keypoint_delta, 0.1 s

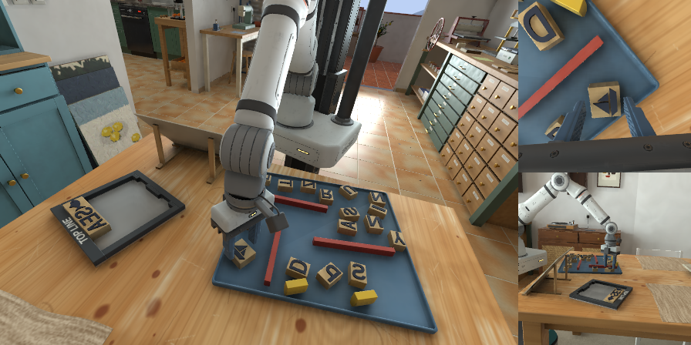R -3 416 314, 0 100 -1, -75 -1 -66, 50. Base. Camera 460, 5 59 80, 100 -8 0

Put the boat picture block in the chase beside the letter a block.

R500508499500500501500500501 B500500500
